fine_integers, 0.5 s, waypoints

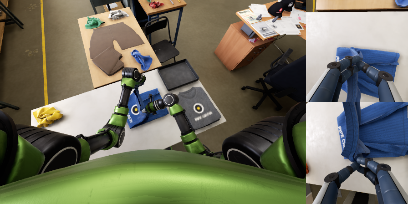R 358 36 208, 10 35 -93, 30 -90 -31, 0, tips 0 -4 145, 12 8 146, -12 5 146. L 563 113 207, 13 27 -95, 37 -91 -20, 0, tips 0 6 143, 12 -1 145, -12 4 144. Base. Head -1 66. Camera 91 -1 980, 40 -1 -92, -2 -100 0
35823,3562,20809,-27631,-3981,-2099,0,0,-352,14462,1152,809,14577,-1151,549,14641,56304,11277,20703,-28365,-5257,-2664,0,0,617,14251,1151,-66,14483,-1151,371,14363,0,0,0,-228,11561

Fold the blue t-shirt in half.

33966,8863,20790,-27476,-4495,-1991,0,0,2495,12500,1151,-1482,13397,-1151,-1852,13297,54126,17376,20663,-28214,-5865,-2564,0,0,-1696,12824,1152,1886,13314,-1152,2083,13230,1273,-3423,-343,-228,11560
